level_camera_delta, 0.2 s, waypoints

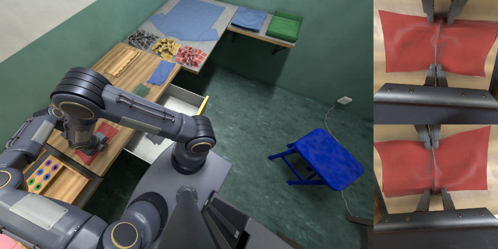R -461 698 176, -18 98 11, 52 1 85, 25. L -551 699 232, 14 99 -8, -52 0 -85, 3. Base. Head -55 66. Camera 1533, 0 91 41, 100 0 0

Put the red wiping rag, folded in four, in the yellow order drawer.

R501503501500500499496 L500502500500500500497 E501500
